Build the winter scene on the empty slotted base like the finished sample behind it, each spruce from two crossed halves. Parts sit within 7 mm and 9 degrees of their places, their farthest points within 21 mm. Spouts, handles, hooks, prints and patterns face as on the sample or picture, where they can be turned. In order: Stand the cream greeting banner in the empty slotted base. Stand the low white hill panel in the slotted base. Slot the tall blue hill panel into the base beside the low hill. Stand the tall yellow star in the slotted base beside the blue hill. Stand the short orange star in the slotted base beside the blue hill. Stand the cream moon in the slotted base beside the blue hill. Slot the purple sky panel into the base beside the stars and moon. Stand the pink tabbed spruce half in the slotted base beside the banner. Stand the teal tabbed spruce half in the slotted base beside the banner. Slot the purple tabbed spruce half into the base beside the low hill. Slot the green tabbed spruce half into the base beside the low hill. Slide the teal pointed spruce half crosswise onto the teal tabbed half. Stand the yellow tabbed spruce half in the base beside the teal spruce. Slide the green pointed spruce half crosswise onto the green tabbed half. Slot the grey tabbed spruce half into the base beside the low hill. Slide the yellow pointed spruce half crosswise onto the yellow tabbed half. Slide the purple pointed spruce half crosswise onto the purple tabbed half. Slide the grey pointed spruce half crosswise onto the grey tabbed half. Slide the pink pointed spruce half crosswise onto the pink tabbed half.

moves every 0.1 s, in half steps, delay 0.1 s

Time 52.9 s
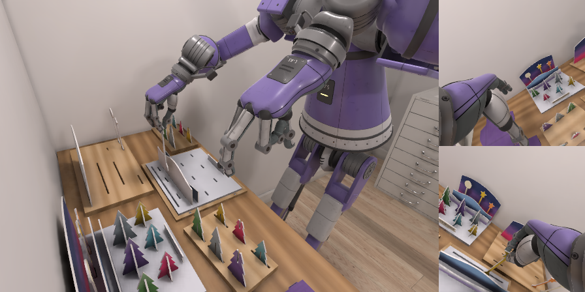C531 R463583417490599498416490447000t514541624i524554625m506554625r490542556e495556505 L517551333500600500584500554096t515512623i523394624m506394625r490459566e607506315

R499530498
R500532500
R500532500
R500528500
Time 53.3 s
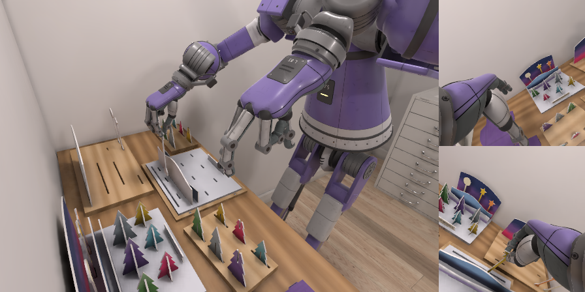C531 R463589417489599497415489449000t514541624i524554625m506554625r490542556e497558505 L517551333500600500584500554096t515512623i523394624m506394625r490459566e607506315

R500522500
R502520499
R500518500
R500520500501500502500
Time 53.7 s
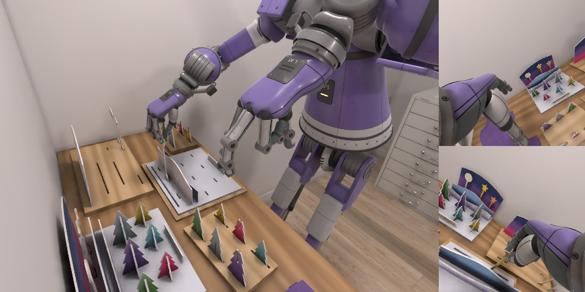C531 R463594417489599497415489449000t514541624i524554625m506554625r490542556e499560505 L517551333500600500584500554096t515512623i523394624m506394625r490459566e607506315

R501516502
hold
hold
R498504501t501507498i499496499m500496498
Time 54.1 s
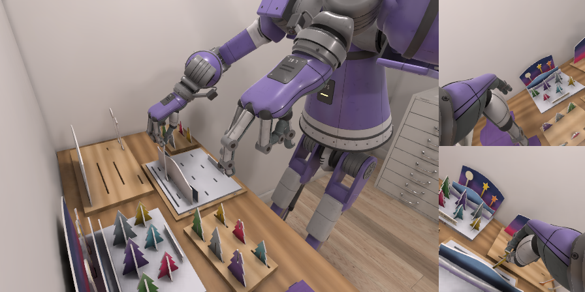C531 R463595417488599497415489449000t514540624i524554625m506554625r490542556e499560505 L517551333500600500584500554096t515512623i523394624m506394625r490459566e607506315

R498502501t501500500i500499500m500499500
Rt500499500i500501500m500501500
R500500500t500499500i500502500m500502500
R500492500t500499500i500503500m500503500
R498480501t500498500i500503500m500503500
R494466505t500494500i500505500m500505500r500499504
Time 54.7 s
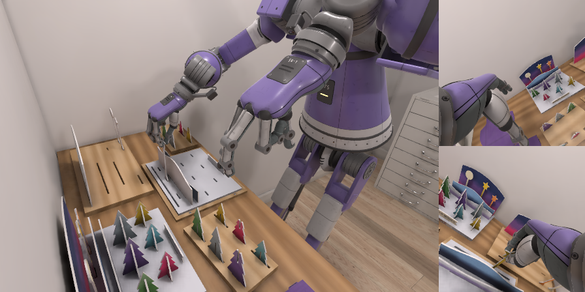C531 R463594417488599498415489448003t514538625i524556625m506557625r490542556e499560505 L517551333500600500584500554096t515512623i523394624m506394625r490459566e607506315

R488458511m500503500r500499505
R474456522499500498500t501496500i499503500r500498506
R459460535r500499505
R442466553r500499504e493448545
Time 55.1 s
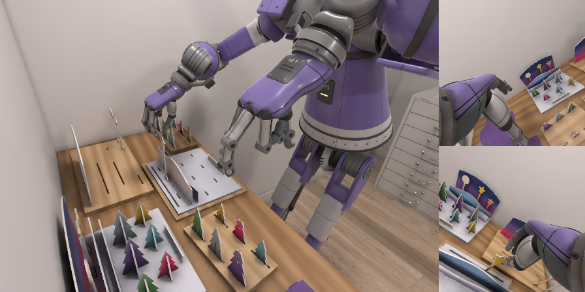C531 R459586420489599497415489449013t515533625i524561625m506561625r490540562e497554509 L517551333500600500584500554096t515512623i523394624m506394625r490459566e607506315

R430476564499498498500r500500503
R424486569
R422496570499500498500
R419502572499500498500
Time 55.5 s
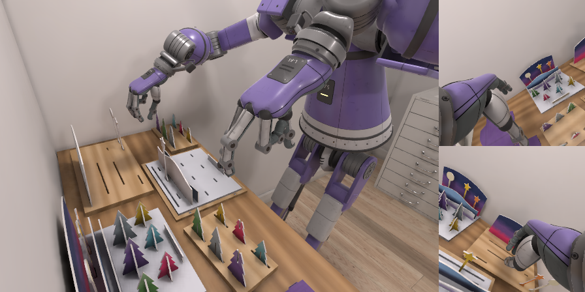C531 R445582433490599497415490448013t515533625i523561625m506561625r490540566e497544519 L517551333500600500584500554096t515512623i523394624m506394625r490459566e607506315

R419506572499500498500
R421512571499500498500
R423518567
R427522563500500500500
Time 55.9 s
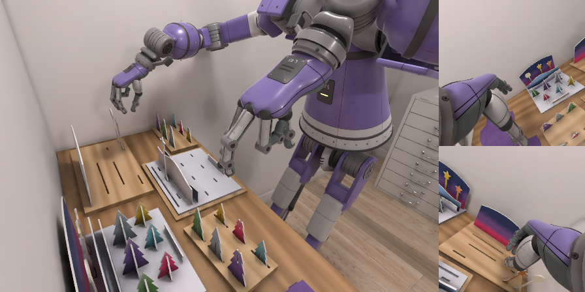C531 R428583448492600496415491448013t515533625i523561625m506561625r490540566e498540522 L517551333500600500584500554096t515512623i523394624m506394625r490459566e607506315

R437526556500500497500
R449528545
R464528532500500500500
R481526519
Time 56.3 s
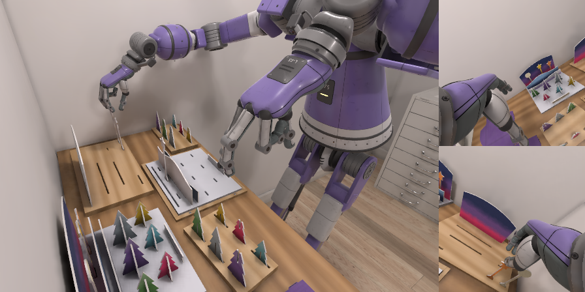C531 R415589459493600495415492448013t515533625i523561625m506561625r490540566e497541520 L517551333500600500584500554096t515512623i523394624m506394625r490459566e607506315

R493520508
R498512501
hold
hold
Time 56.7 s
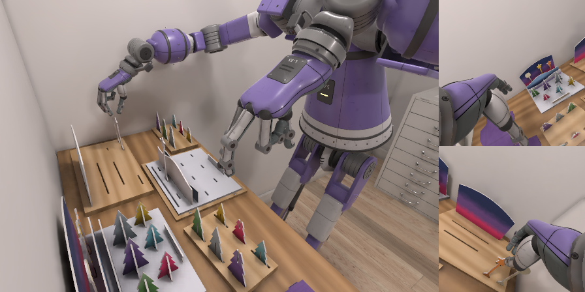C531 R414592460493600495415492448013t515533625i523561625m506561625r490540566e497542520 L517551333500600500584500554096t515512623i523394624m506394625r490459566e607506315

hold
R501520502
R500538503
R500542500
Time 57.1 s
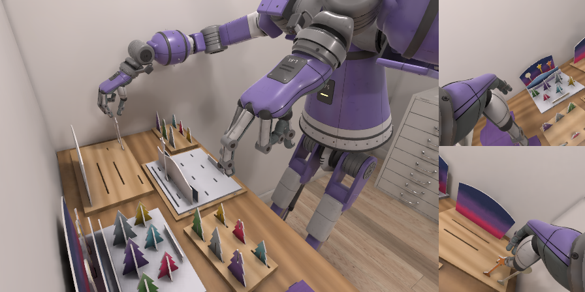C531 R414596461493600496415492448013t515533625i523561625m506561625r490540566e497543519 L517551333500600500584500554096t515512623i523394624m506394625r490459566e607506315

R500530500
R500518500
hold
R500500500
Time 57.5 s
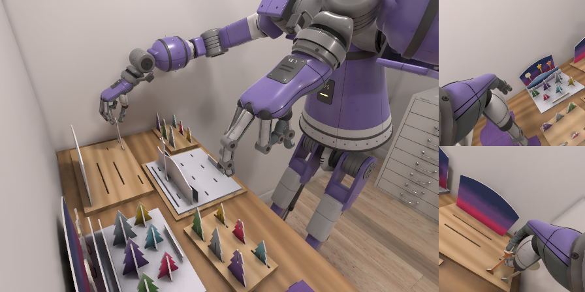C531 R414600460493600495415491448013t515533625i523561625m506561625r490540566e498545518 L517551333500600500584500554096t515512623i523394624m506394625r490459566e607506315

hold
Rt500503500i500497500m500497500
R500502500t500506500i500495500m500495500
R500504500i500495500m500495500
Rt500505500i500495500m500495500
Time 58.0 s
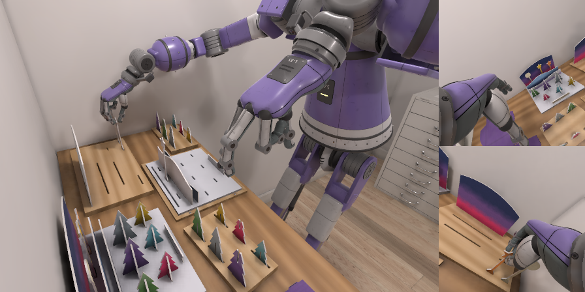C531 R414601461493600495415491448004t515537625i524557626m506556626r490540566e498545518 L517551333500600500584500554096t515512623i523394624m506394625r490459566e607506315

Rt500505500i500495500m500495500
Rm500497500
R500498500t500506497i499498498m500498498
R500492500t501511495i499496498m500496497r500500497
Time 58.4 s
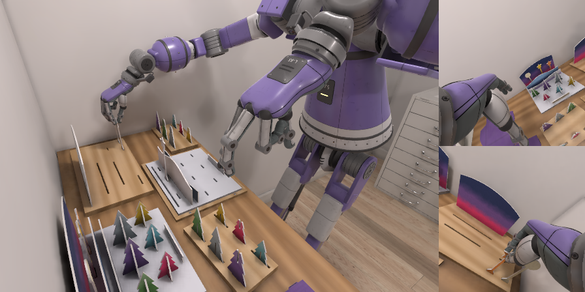C531 R414601461493600496415492448000t515539625i524554626m506554626r490540566e498545518 L517551333500600500584500554096t515512623i523394624m506394625r490459566e607506315

R500484500t502515494i499494497m500494496
R502470499t502513495r500500497
R508460494i498493497r500500497
R521456485
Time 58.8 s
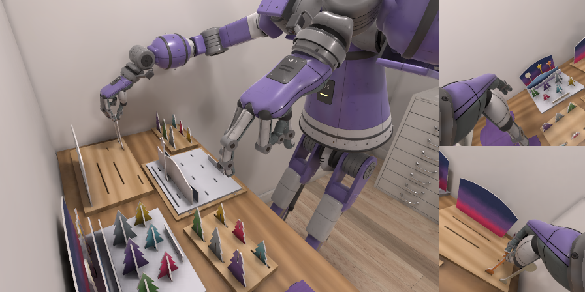C531 R414596460493600496415491448000t515541624i524554625m507554625r490540563e498544519 L517551333500600500584500554096t515512623i523394624m506394625r490459566e607506315

R537460473r500500497
R553464461
R568466450498500501500t501513495i499494498m499494497r500501497
R576472444e505486514
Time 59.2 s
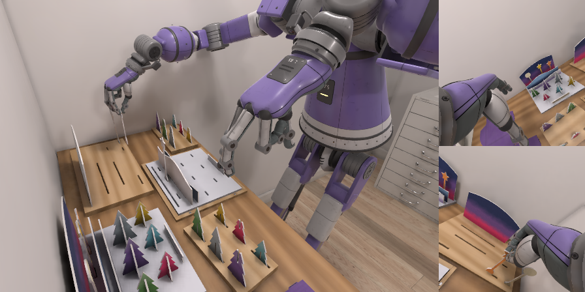C531 R425587452492600495415491448000t515540624i523554625m507554625r490540559e499540523 L517551333500600500584500554096t515512623i523394624m506394625r490459566e607506315

R584476438
R584482436500498500500r500501498
R581490438
R574500445
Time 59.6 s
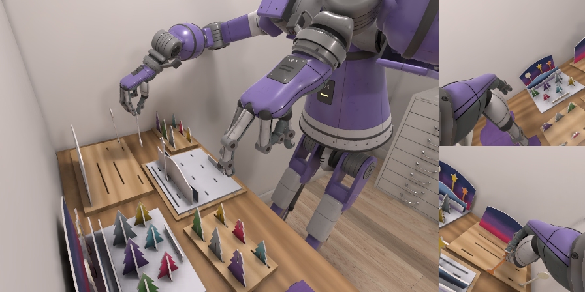C531 R442583440491599495416490447000t515541624i524554625m507554625r490542556e499541523 L517551333500600500584500554096t515512623i523394624m506394625r490459566e607506315

R566508451r499501499
R550516463
R535524474
R519524486
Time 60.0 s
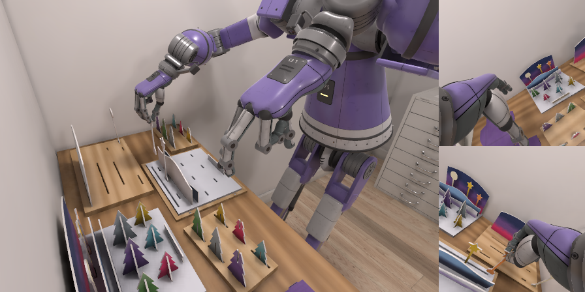C531 R453586431491600495416490447000t515541624i524554625m507554625r489543555e499547519 L517551333500600500584500554096t515512623i523394624m506394625r490459566e607506315

R508522494
hold
hold
hold
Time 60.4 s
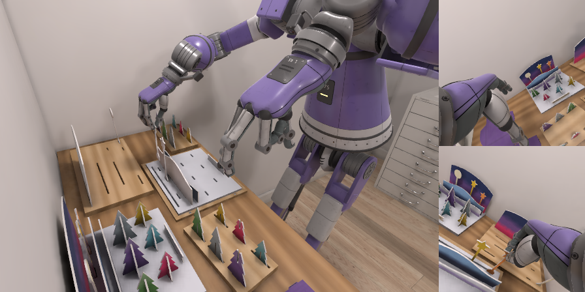C531 R454589431492600495416490447000t515541624i524554625m507554625r489543555e500548519 L517551333500600500584500554096t515512623i523394624m506394625r490459566e607506315

R498510501497496502500
R500520503495494504500
R501530502
R500532500
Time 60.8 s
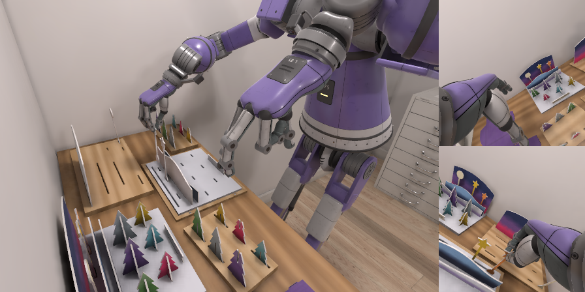C531 R454592431490599493417488445000t515541624i524554625m507554625r489543555e501549520 L517551333500600500584500554096t515512623i523394624m506394625r490459566e607506315

R499534498
R500528500500498500500
R500522500
R500520500
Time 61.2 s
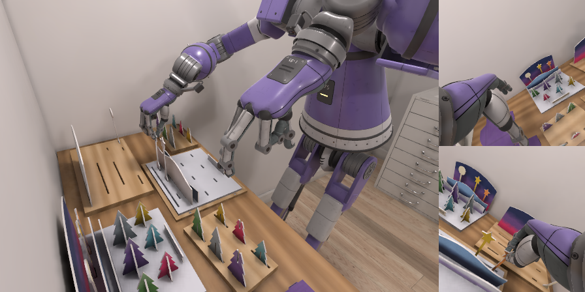C531 R454599431491599493418488445000t515541624i524554625m507554625r489543555e502551520 L517551333500600500584500554096t515512623i523394624m506394625r490459566e607506315

R500518500
R501520502
R501516502
hold
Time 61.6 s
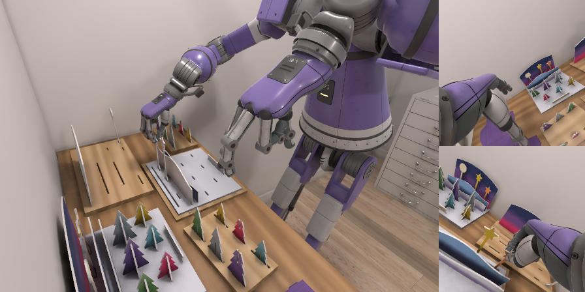C531 R454601431490599492418488445000t515541624i524554625m507554625r489543555e503552520 L517551333500600500584500554096t515512623i523394624m506394625r490459566e607506315

hold
R500504500t501506498i499497499m499497499
R500502500t500499500i500499500m500499500
Ri500501500m500501500
R500500500t500499500i500502500m500502500
R500490500t500499500i500503500m500503500
R498478501t500498500i500503500m500503500
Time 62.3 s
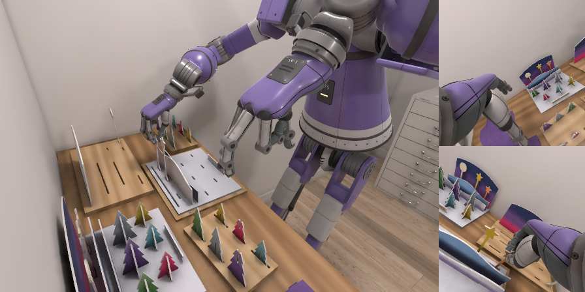C531 R454602431491599493418488445002t515539624i524556626m506556625r489543555e503552520 L517551333500600500584500554096t515512623i523394624m506394625r490459566e607506315

R492462506t500495500i500504500m500504500r500499504
R483452515503502500500r501499505
R464446529504502502500m500503500r501499505
R448450544507502502500t500498500r500499506
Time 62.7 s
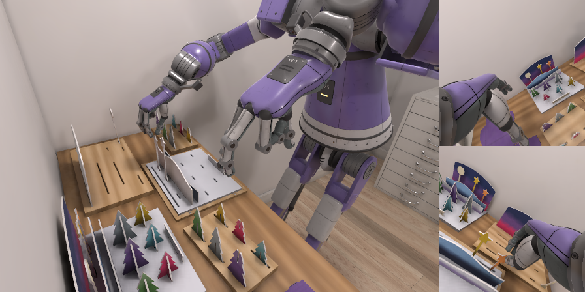C531 R452593433490599494417488445011t515534624i524560625m506560625r490542559e501547522 L517551333500600500584500554096t515512623i523394624m506394625r490459566e607506315

R429454559508502504500r500499505
R421464568508502504500r500499504
R418476570508502504500
R412482572508502504500r500500501
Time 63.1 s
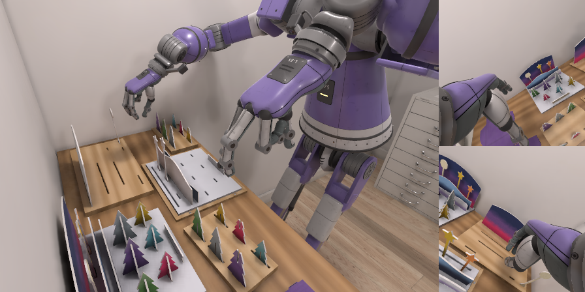C531 R437585446487599499417489446013t515533624i524560626m506561625r490540565e500538525 L517551333500600500584500554096t515512623i523394624m506394625r490459566e607506315

R413492571508502504500r500500501e493478500
R413496574508502504500
R418504570508502504500
R428512561508502504500
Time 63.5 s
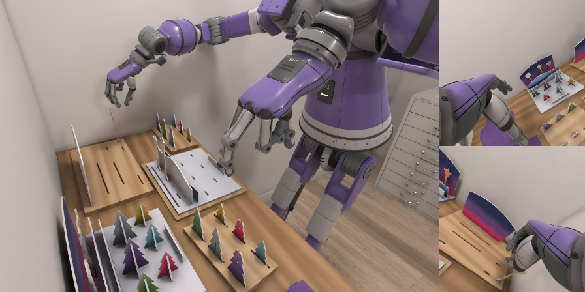C531 R418583461485599505416490446013t515533624i524560626m506561625r490540566e498536524 L517551333500600500584500554096t515512623i523394624m506394625r490459566e607505316

R442516550508502504500
R456518538
R474522522
R487520509501500502500
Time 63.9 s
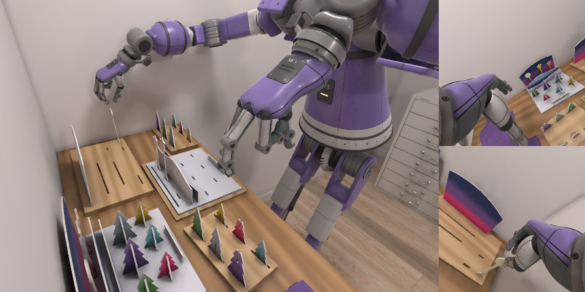C531 R407586471484598509416491446013t515533624i524560626m506561625r490540566e496538521 L517551333500600500584500554096t515512623i523394624m506394625r490459566e607506316

R497514502
hold
hold
R500520500504502502500
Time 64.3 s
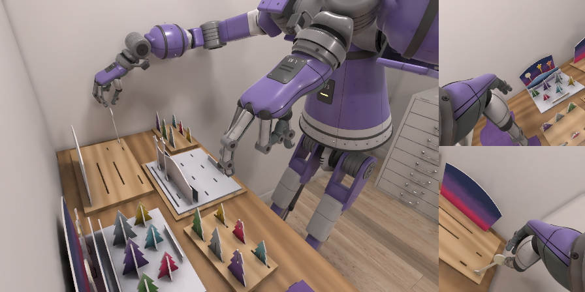C531 R406589471483598509416491446013t515533624i524560626m506561625r490540566e496539521 L517551333500600500584500554096t515512623i523394624m506394625r490459566e607505316

R500540500508502504500
R502544499
R502532499503500500500
R500516500
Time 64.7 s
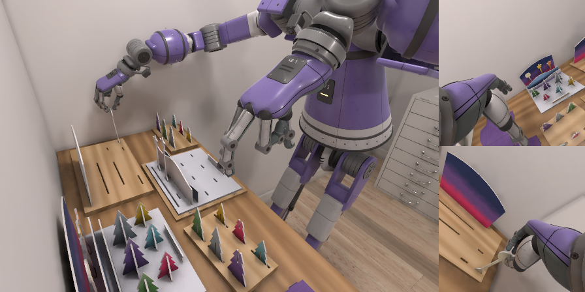C531 R406596471482597513416491447013t515533624i524560626m506561625r490540566e497542519 L517551333500600500584500554096t515512623i523394624m506394625r490459566e607506316

hold
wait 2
R500502500t500504500i500495500m500495500
R500504500
Ri500494500m500495500
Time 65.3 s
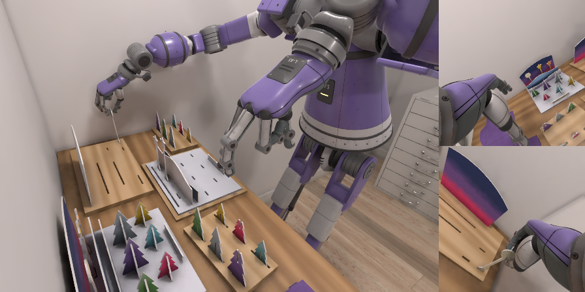C531 R406597471482597513416491447009t515535624i524558626m507559625r490540566e497542519 L517551333500600500584500554096t515512623i523394624m506394625r490459566e607505316

Rt500503501i500494500m500495500
Rt500503501i500495500m500495500
Rt500504500m500495500
R500492500t500504498i499497499m500499499
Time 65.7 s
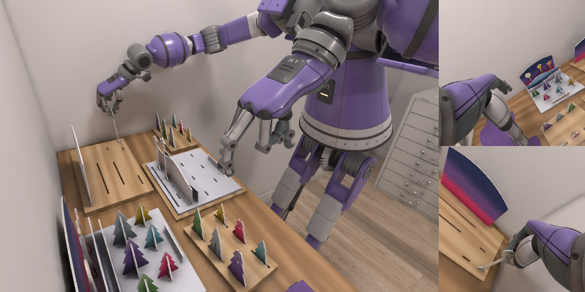C531 R406597471482597513416491447001t515537625i524553626m507553626r490540566e497542519 L517551333500600500584500554096t515512623i523394624m506394625r490459566e607505316

R500482500t501509496i499495498m499497498r500500498
R503470498t502515494i498493497m499495496r500500497
R508464491
R521466477i498493497m500494497r500500497
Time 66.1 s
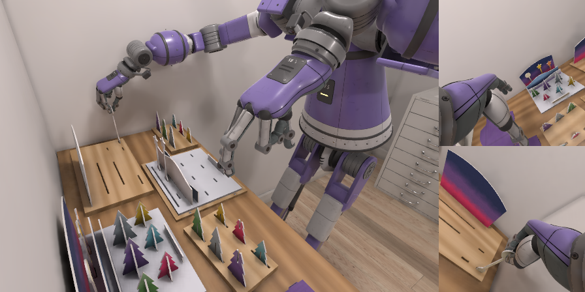C531 R407593471482597513416491447000t515539624i524552626m506553625r490540564e497540520 L517551333500600500584500554096t515512623i523394624m506394625r490459566e607505316

R533472461r500500497
R546476444
R553476431r500500497
R561478421
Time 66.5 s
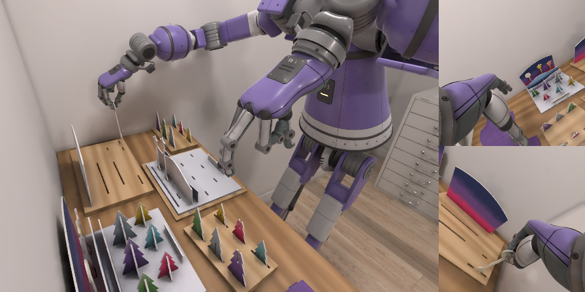C531 R414587462481597514416491447000t515539624i524551625m507553625r490540561e497540521 L517551333500600500584500554096t515512623i523394624m506394625r490459566e607505316

R563480414
R564484411r500501498
R564486408498498501500e483524460
R567488406
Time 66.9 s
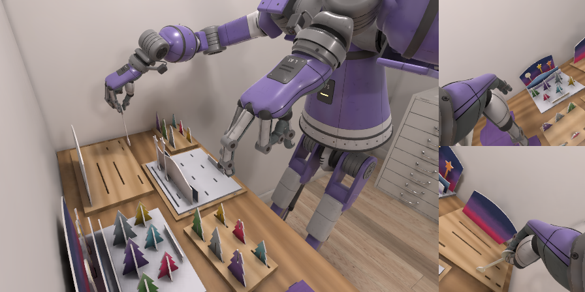C531 R428583444481597513416491447000t515539624i524551625m507553625r490541558e495545514 L517551333500600500584500554096t515512623i523394624m506394625r490459566e607506315

R565488410r500501498
R570490409
R569494412
R573496417
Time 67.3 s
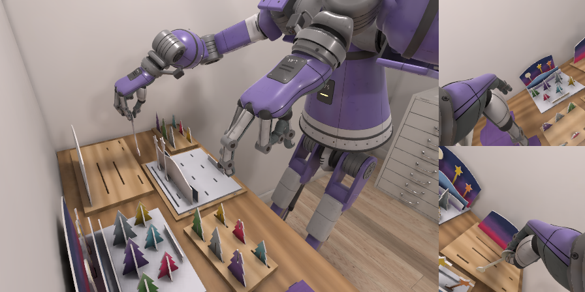C531 R442581425481597513416490446000t515539624i524551625m507553625r490542556e491552502 L517551333500600500584500554096t515512623i523394624m506394625r490459566e607506315

R578496417
R580498423e495524429
R584502428
R579506439
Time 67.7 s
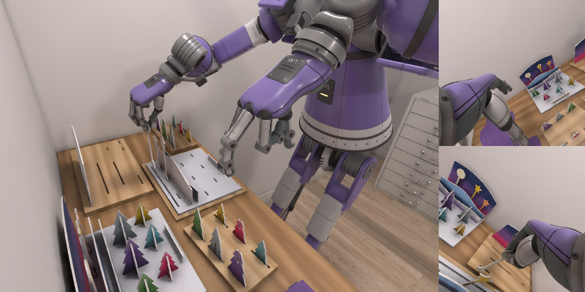C531 R458580408480597513416490446000t515539624i524551625m507553625r490542556e491558486 L517551333500600500584500554096t515512623i523394624m506394625r490459566e607505316

R573512451
R560514463
R545516477
R526520488
